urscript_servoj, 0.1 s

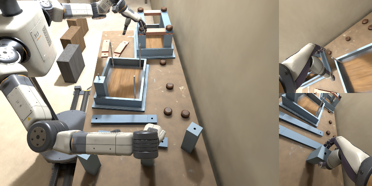R joints 58 49 -31 54 90 -95 -75, 601 -446 156, 0 0 -100, 33 94 0, 62, tips 15 8 125, 24 85 125, 6 85 126, -10 41 66, -21 39 59. L joints 67 40 -45 114 50 -103 52, 557 179 281, 0 0 -100, -100 0 0, 96, tips 15 12 123, 21 -106 124, 4 -106 125, -13 -107 122, -28 -104 102. Torso joints 616. Camera 560 -798 821, 2 68 -73, 100 -3 -1
servoj([1.0200, 0.8628, -0.5414, 0.9386, 1.5685, -1.6587, -1.3133]) # right
rq_move(91) # right
set_thumb([0.015, 0.008, 0.125]) # right
set_index([0.024, 0.085, 0.125]) # right
set_middle([0.006, 0.085, 0.126]) # right
set_ring([-0.010, 0.041, 0.066]) # right
set_little([-0.021, 0.039, 0.059]) # right
servoj([1.1653, 0.6917, -0.7939, 1.9939, 0.8681, -1.8047, 0.9012]) # left
rq_move(0) # left
set_thumb([0.015, 0.012, 0.123]) # left
set_index([0.021, -0.106, 0.124]) # left
set_middle([0.004, -0.106, 0.125]) # left
set_ring([-0.013, -0.107, 0.122]) # left
set_little([-0.028, -0.104, 0.102]) # left
set_torso([0.616])

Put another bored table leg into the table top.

servoj([1.0072, 0.8607, -0.5396, 0.9361, 1.5675, -1.6478, -1.3226]) # right
rq_move(92) # right
set_thumb([0.015, 0.009, 0.125]) # right
set_little([-0.021, 0.040, 0.059]) # right
